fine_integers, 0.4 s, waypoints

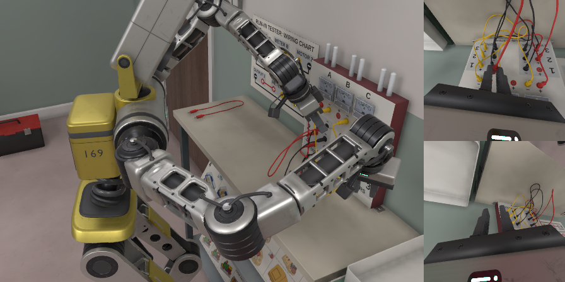R 524 -300 233, 28 37 -88, -79 61 0, 23. L 530 -16 228, 57 0 -82, -1 100 -1, 10. Base. Camera 111 -972 798, 10 85 -52, 99 -13 -1
52410,-29989,23255,-11915,24136,2973,2315,52962,-1587,22817,-162,25374,-27,1011,0,0,0

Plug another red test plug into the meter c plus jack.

52423,-29952,23259,-11803,24234,3095,2315,58305,-2929,22163,-3676,25162,1059,0,-18,-6,-3
